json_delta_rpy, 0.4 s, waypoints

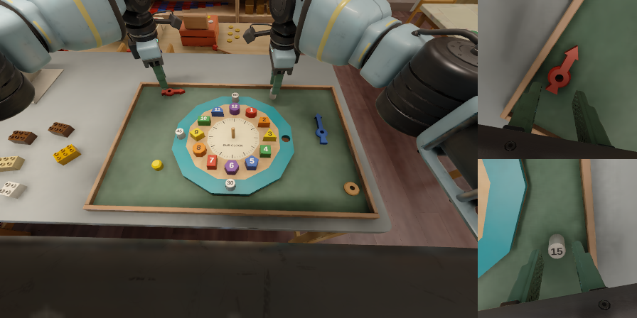R 685 -96 55, 1 -1 -100, 100 5 1, 35. L 696 246 63, 0 1 -100, -93 -36 0, 38. Base. Head 1 60. Camera 214 2 421, 50 1 -87, 2 -100 0

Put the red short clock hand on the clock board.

{"right": {"position": {"x": -0.2, "y": 0.8, "z": -16.3}}, "base": {"forward": -0.1, "left": 0.0, "turn_left": 0.0}}
